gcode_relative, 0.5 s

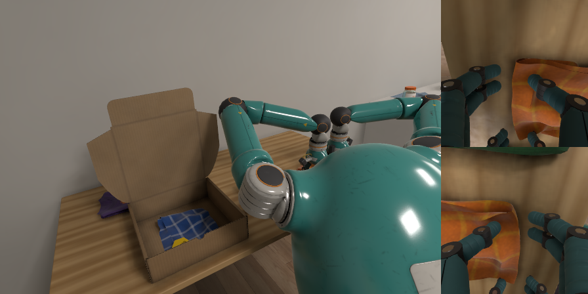R 393 -181 836, 0 0 -100, -92 -38 0, 34, tips 0 -26 145, 12 25 146, -12 25 146. L 351 -68 836, 0 0 -100, 97 25 0, 34, tips 0 26 146, 12 -25 147, -12 -25 146. Base. Camera -374 412 1362, 91 -17 -39, -22 -97 -9

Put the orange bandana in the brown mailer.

T1 G91 G1 X-0.6 Y1.0 Z-19.2 A0.0 B0.0 C0.0 S34.1
T2 G91 G1 X-0.3 Y0.2 Z-19.5 A0.0 B0.0 C0.0 S33.9
